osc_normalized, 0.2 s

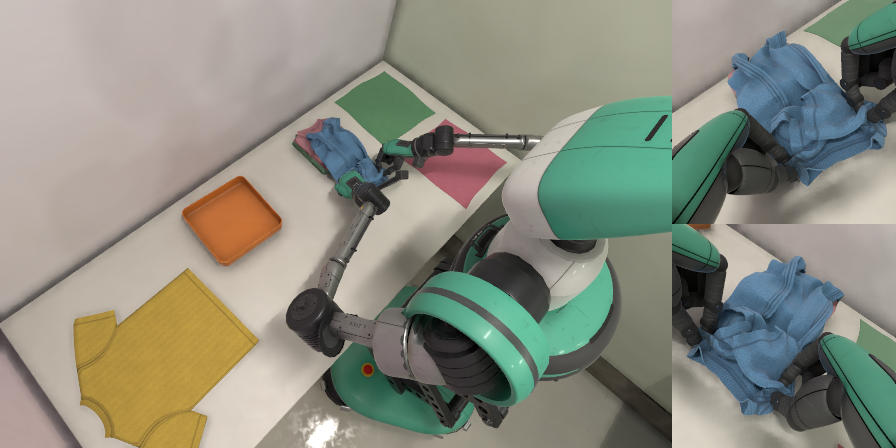R 448 -212 16, 2 22 -97, 99 15 5, 0, tips 16 40 122, 17 55 124, 7 45 63, -10 42 56, -22 42 51. L 450 -92 18, 0 -25 -97, -98 20 -5, 0, tips 15 -41 126, 16 -56 127, 6 -45 63, -10 -43 56, -22 -42 51. Base. Camera 133 458 992, 26 -39 -88, -71 -69 10

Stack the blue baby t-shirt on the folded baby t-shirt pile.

[-0.019, 0.001, 0.058, 0.002, -0.004, -0.007, 1.00, 0.000, 0.000, 0.000, 0.000, 0.000, 0.000, 0.000, 0.000, 0.000, 0.000, 0.000, 0.000, 0.000, 0.000, 0.000, -0.020, 0.000, 0.053, -0.004, -0.010, 0.000, 1.00, 0.000, 0.000, 0.000, 0.000, 0.000, 0.000, 0.000, 0.000, 0.000, 0.000, 0.000, 0.000, 0.000, 0.000, 0.000, 0.000, 0.000, 0.000]
